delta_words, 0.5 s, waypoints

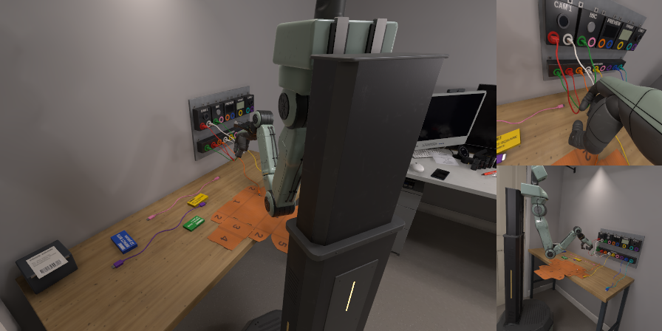R -61 489 1087, -36 93 -6, -17 0 99, 13, tips 22 34 129, 23 79 131, 8 52 89, -13 48 79. Base. Camera 689, 0 45 89, 100 0 0

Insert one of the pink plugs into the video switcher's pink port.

R left 142 down 49 near 121 tipaway 1 ccw 24 tipright 3 close 1t500500500i500500500m500500500r500500500 B500500500
